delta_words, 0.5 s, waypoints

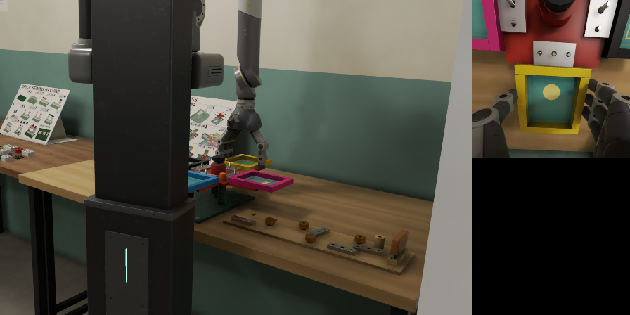R 41 362 1555, 0 100 0, -83 0 55, 124, tips 0 -74 176, 30 74 178, 0 73 179, -30 73 179. Base. Camera 1267, 1 22 97, 100 -5 0

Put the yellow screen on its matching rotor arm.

R down 1 tipaway 0 open 12t500494499i500505500m500505500r500505500 B500500500
